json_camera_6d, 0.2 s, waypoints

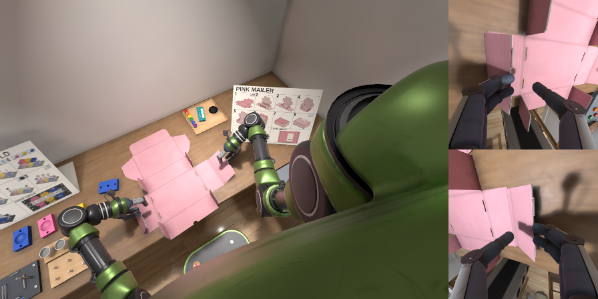R 4 50 941, -32 64 70, 77 -26 58, 30, tips 0 -24 145, 12 23 146, -12 23 147. L -349 244 807, 31 27 91, 77 -63 -7, 29, tips 0 24 145, 12 -22 146, -12 -22 146. Base. Camera 914, 0 -49 -87
{"right": {"position": [0.004, 0.050, 0.941], "rotation": [-0.552, -0.726, 0.410, 0.770, -0.256, 0.584], "gripper": 0.030, "thumb": [0.000, -0.024, 0.145], "index": [0.012, 0.023, 0.146], "middle": [-0.012, 0.023, 0.147]}, "left": {"position": [-0.349, 0.244, 0.807], "rotation": [-0.555, -0.725, 0.408, 0.772, -0.631, -0.073], "gripper": 0.029, "thumb": [0.000, 0.024, 0.145], "index": [0.012, -0.022, 0.146], "middle": [-0.012, -0.022, 0.146]}, "base": [0.000, 0.000, 0.000]}

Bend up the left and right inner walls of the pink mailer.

{"right": {"position": [-0.005, 0.056, 0.941], "rotation": [-0.545, -0.728, 0.417, 0.779, -0.255, 0.573], "gripper": 0.029, "thumb": [0.000, -0.024, 0.146], "index": [0.012, 0.023, 0.146], "middle": [-0.012, 0.022, 0.146]}, "left": {"position": [-0.350, 0.247, 0.809], "rotation": [-0.554, -0.722, 0.414, 0.771, -0.632, -0.072], "gripper": 0.039, "thumb": [0.000, 0.024, 0.146], "index": [0.012, -0.032, 0.149], "middle": [-0.012, -0.034, 0.149]}, "base": [0.000, 0.000, 0.000]}
